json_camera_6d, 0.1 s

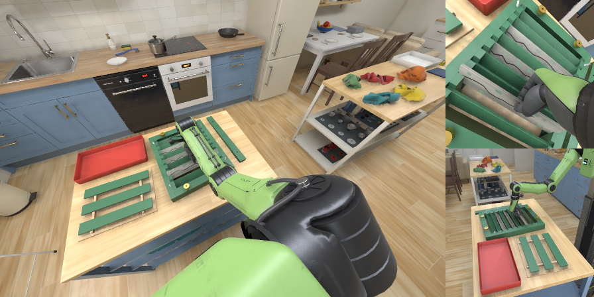R -152 62 775, 29 89 36, -41 -22 88, 0, tips 15 38 124, 16 56 125, 7 45 63, -10 42 56. Base. Head -35 52. Camera 704, 0 -62 -79
{"arm": {"position": [-0.152, 0.062, 0.775], "rotation": [-0.862, 0.405, -0.303, -0.415, -0.223, 0.882], "gripper": 0.000, "thumb": [0.015, 0.038, 0.124], "index": [0.016, 0.056, 0.125], "middle": [0.007, 0.045, 0.063], "ring": [-0.010, 0.042, 0.056]}, "base": [0.000, 0.000, 0.000], "head": [-0.609, 0.906]}

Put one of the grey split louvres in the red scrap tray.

{"arm": {"position": [-0.152, 0.061, 0.775], "rotation": [-0.862, 0.405, -0.304, -0.416, -0.224, 0.882], "gripper": 0.000, "thumb": [0.016, 0.047, 0.121], "index": [0.018, 0.046, 0.122], "middle": [0.007, 0.045, 0.063], "ring": [-0.010, 0.043, 0.056]}, "base": [0.000, 0.000, 0.000], "head": [-0.608, 0.906]}
